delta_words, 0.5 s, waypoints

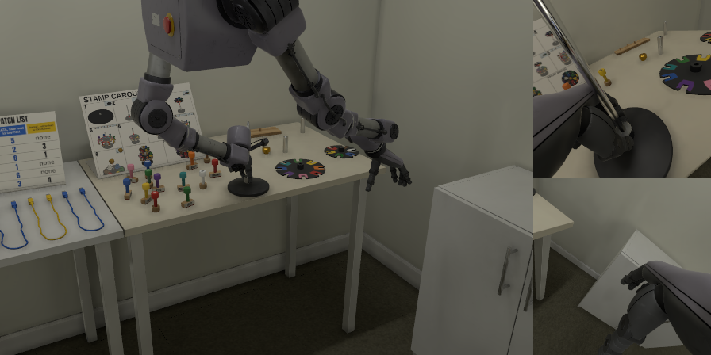R 371 718 1572, 0 100 0, 87 0 49, 96, tips 15 -12 123, 26 105 124, 5 106 125, -16 106 122, -40 102 103. L -55 764 1722, 25 96 12, 36 2 -93, 19, tips 15 -30 124, 22 -64 125, 5 -64 125, -12 -43 55, -28 -40 51. Base. Camera 1608, 0 41 91, 100 -1 0

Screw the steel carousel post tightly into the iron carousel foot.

R right 0 L left 1 away 1 cw 48 close 14t502488497i500507498m500509497r500501500l500500500 B500500500
